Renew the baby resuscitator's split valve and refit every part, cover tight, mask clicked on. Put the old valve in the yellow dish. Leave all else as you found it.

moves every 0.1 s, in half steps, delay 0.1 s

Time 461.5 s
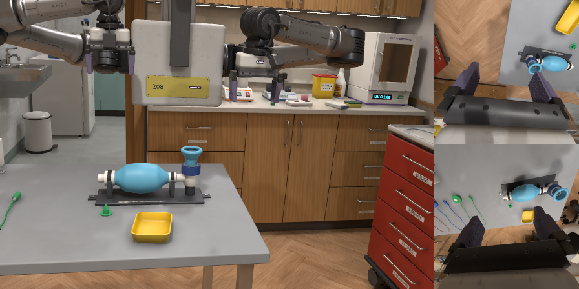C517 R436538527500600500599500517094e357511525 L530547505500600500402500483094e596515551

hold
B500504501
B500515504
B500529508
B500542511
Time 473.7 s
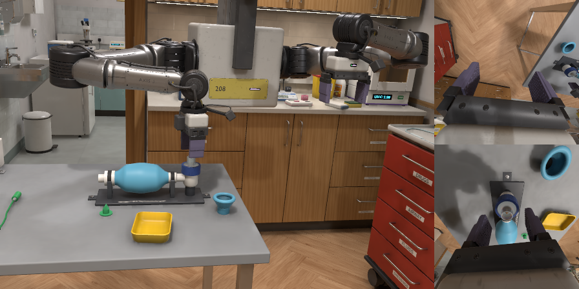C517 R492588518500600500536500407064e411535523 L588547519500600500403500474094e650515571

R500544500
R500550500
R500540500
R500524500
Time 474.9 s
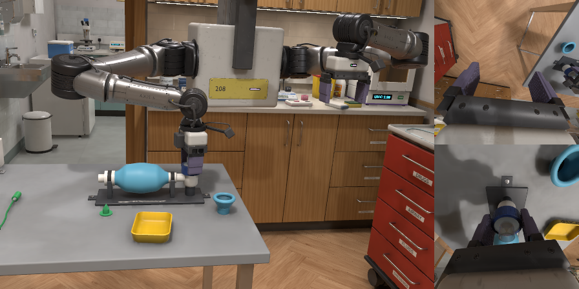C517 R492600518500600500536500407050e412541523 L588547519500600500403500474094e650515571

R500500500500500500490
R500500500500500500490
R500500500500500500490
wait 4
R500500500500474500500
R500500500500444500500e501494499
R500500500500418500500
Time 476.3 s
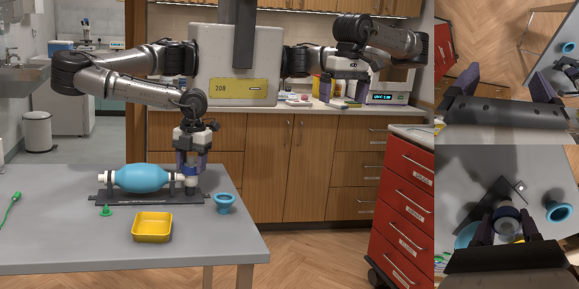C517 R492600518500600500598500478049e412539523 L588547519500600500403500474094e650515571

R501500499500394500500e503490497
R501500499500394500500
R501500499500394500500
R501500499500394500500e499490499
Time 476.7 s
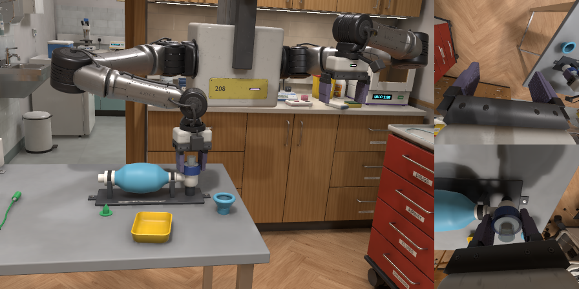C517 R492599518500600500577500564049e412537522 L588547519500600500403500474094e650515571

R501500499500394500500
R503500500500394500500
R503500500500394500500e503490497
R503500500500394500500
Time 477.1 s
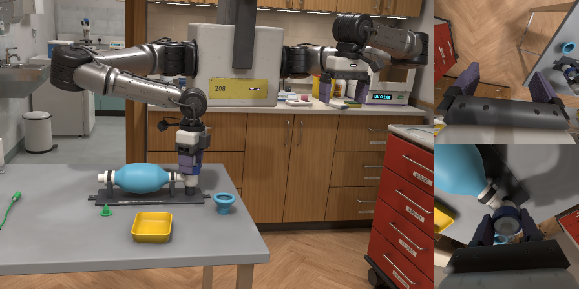C517 R492599518500600500507500600049e412535522 L588548519500600500403500474094e650515571

R503500500500394500500
R504500501500394500500e503492497
R504500501500394500500
R504500501500394500500
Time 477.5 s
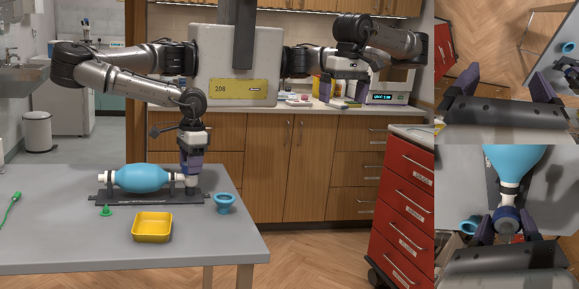C517 R492599518500600500440500580049e413533522 L588547519500600500403500474094e650515571

R503500503500394500500e504488498
R503500503500394500500
R503500503501394501500
R503500503501394501500
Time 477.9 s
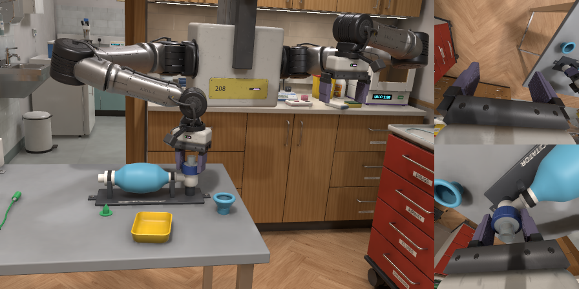C517 R492599518500600500401500512049e413531522 L588547519500600500403500474094e650515571

R502500504500394500500e504490498
R500500503500394500500
R500500503499394501500
R500500503499394501500e506488497
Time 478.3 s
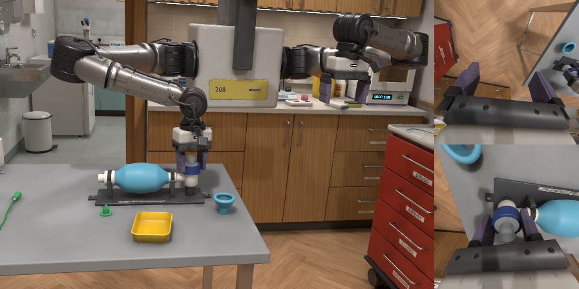C517 R492599518501600500423500436049e413530521 L588547519500600500403500474094e650515571

R500500503500398500500
R500500503499420501500
R499500501499446501511
R499500501499472501500
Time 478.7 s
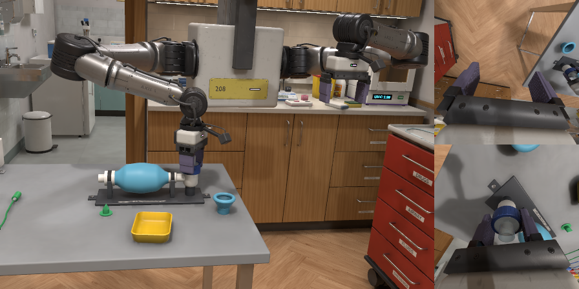C517 R492599518501600500474500404049e414528521 L588547519500600500403500474094e650515571

hold
hold
hold
hold
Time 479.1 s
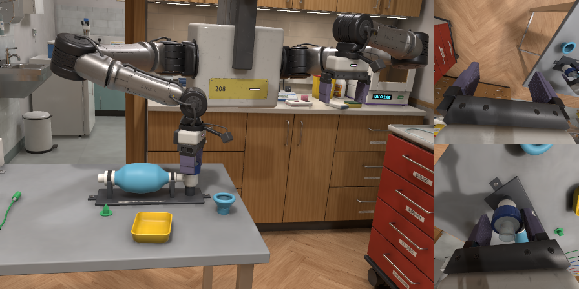C517 R492599518500600500477500403060e414528521 L588547519500600500403500474094e650515571

R501500499500506500500
R500500500500526500500
R500500500500552500500
R500500500500578500500e500502500
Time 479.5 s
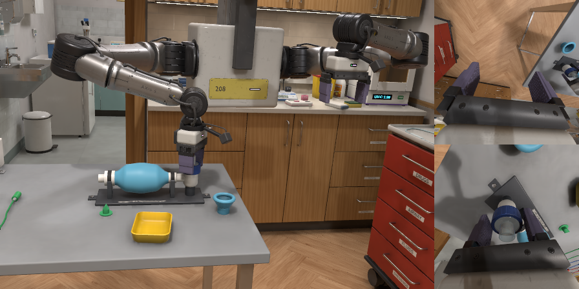C517 R492599518500600500458500409060e414529521 L588547519500600500403500474094e650515571

R500500500500598500500
R500500500500604500500
R500500500500604500500e500502500
R500500500500604500500
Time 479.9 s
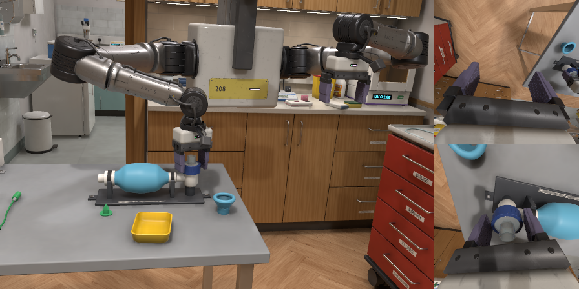C517 R492599518500600500407500464060e414530521 L588547519500600500403500474094e650515571

R500500500500606500500
R500502500500606500500
R500500500500606500500
R500500500500606500500e496504502
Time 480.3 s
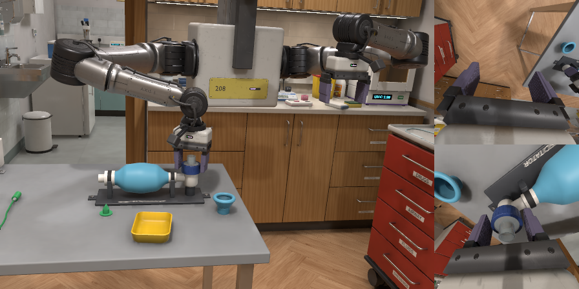C517 R492599518500600500415500552060e413532522 L588547519500600500403500474094e650515571

R500500500500604500500
R500500500500604500500
R500500500500606500500e500504500
R500500500500604500500
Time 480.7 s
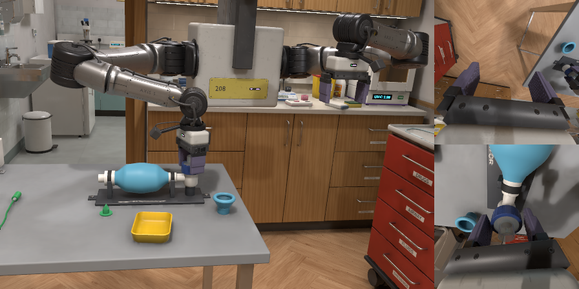C517 R492599518500600500469500595060e413534522 L588547519500600500403500474094e650515571

R501500499500604500500
R500500500500606500500
R500500500500600500460e499506501
R500500500500570500460
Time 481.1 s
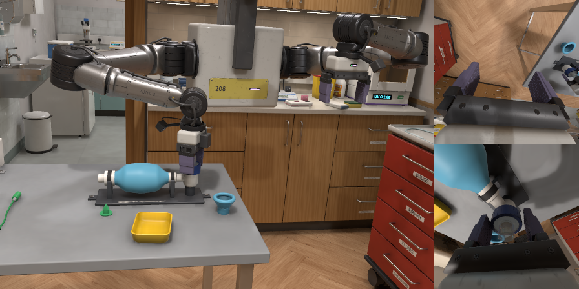C517 R492599518500600500545500589060e412535522 L588547519500600500403500474094e650515571

R500500500500540500460
R500500500500518500500
hold
R500500500500500500460
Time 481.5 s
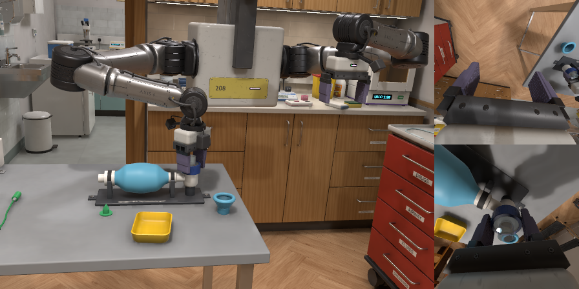C517 R492599518500600500561500579049e412536522 L588547519500600500403500474094e650515571

R501500501500500500490
R501500501500500500490
R501500501500494500490
R501500501500474500500
R500500500500448500500
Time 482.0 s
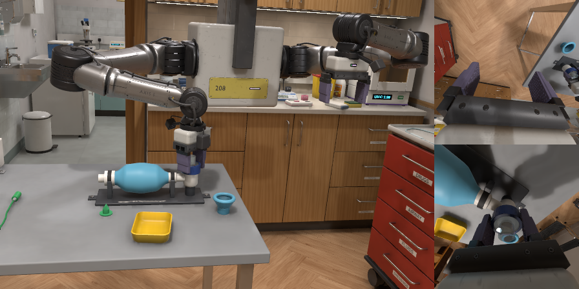C517 R492599518500600500558500582049e412536522 L588547519500600500403500474094e650515571

R500500500500422500500e501490499
R500500500500406500500
R500500500500398500500
R500500500500396500500
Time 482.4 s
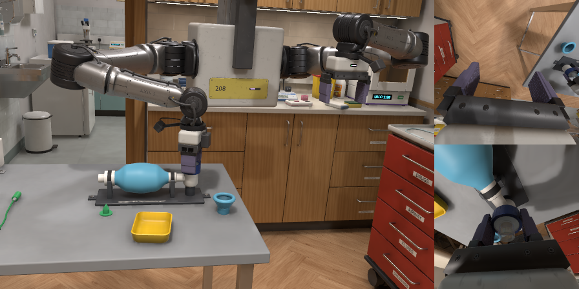C517 R492599518500600500500500600049e413534522 L588547519500600500403500474094e650515571

R500500500500396500500e504488496
R500500500500398500500
R500500500500398500500
R500500500500396500500
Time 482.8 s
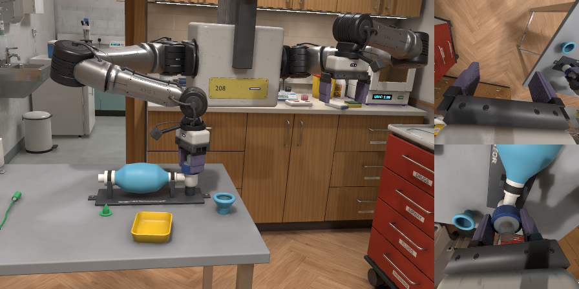C517 R492599518500600500429500570049e413532522 L588547519500600500403500474094e650515571

R500500500500396500500e504488498
R500500500500396500500
R501500499500396500500
R501500499500398500500
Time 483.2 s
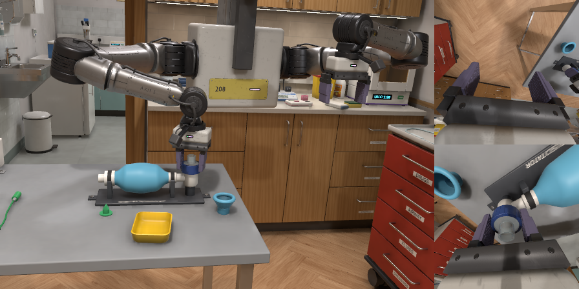C517 R492599518500600500401500488049e413531521 L588547519500600500403500474094e650515571

R501500499500398500500e506486497
R501500499500396500500
R501500499500396500500
R503500500500402500500
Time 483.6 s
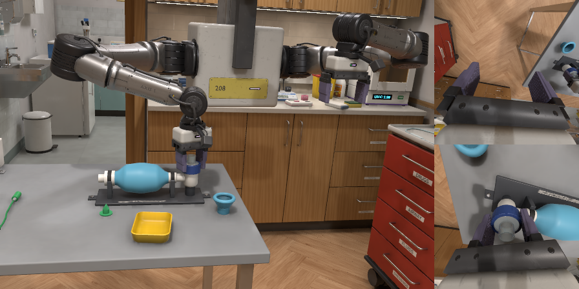C517 R492599518500600500431500428049e414529521 L588547519500600500403500474094e650515571

R503500500500422500500
R503500500500448500500
R503500500500474500500
hold
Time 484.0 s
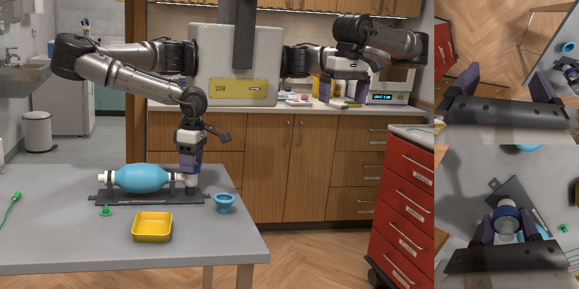C517 R492599518500600500475500403049e414528521 L588547519500600500403500474094e650515571

hold
R503500500500500500500
hold
hold
hold
R503500500500502500511
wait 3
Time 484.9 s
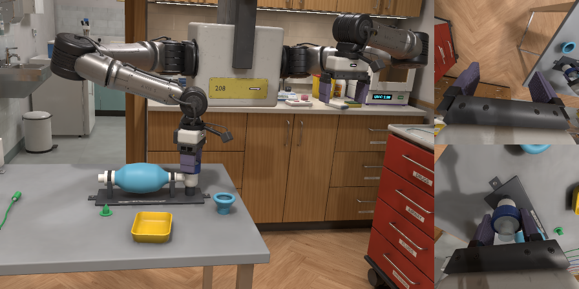C517 R492599518500600500477500403049e414528521 L588547519500600500403500474094e650515571

R500500500
hold
hold
R500500500500522500500
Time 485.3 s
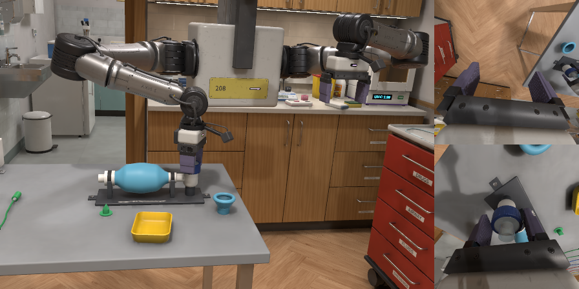C517 R492599518500600500477500403060e414528521 L588547519500600500403500474094e650515571

R501500501500550500500
R500500500500576500500
R500500500500596500500
R500500500500606500500e500502500
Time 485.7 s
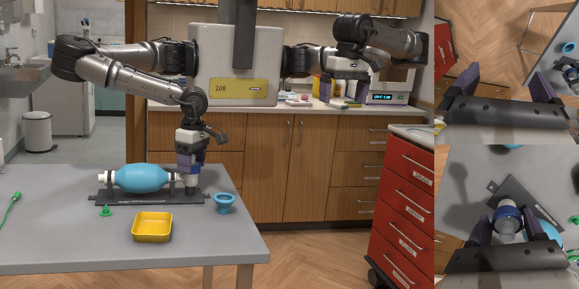C517 R492599518500600500437500422060e414530521 L588547519500600500403500474094e650515571

R500500500499608499500
R501500499499606499500
R500500500500606500500
R500500500501608501500e503506500
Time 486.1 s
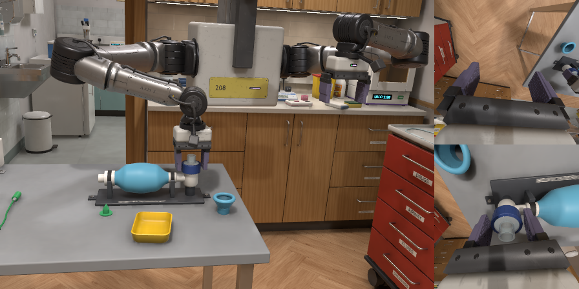C517 R492599518500600500400500493060e413532522 L588547519500600500403500474094e650514571

R500500500500608500500
R500500500500608500500
R500500500500608500500e497504500
R500500500500608500500
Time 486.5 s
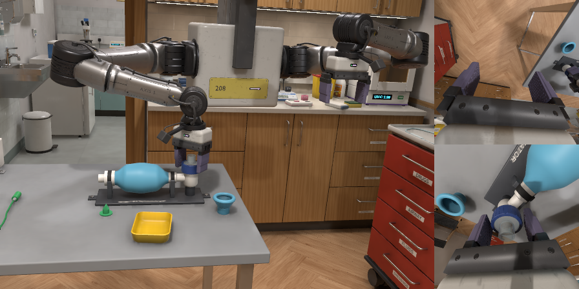C517 R492599518500600500427500569060e413533522 L588547519500600500403500474094e650515571

R500500500500608500500
R500500500500608500500
R500500500500608500500e503504500
R500500500500608500500
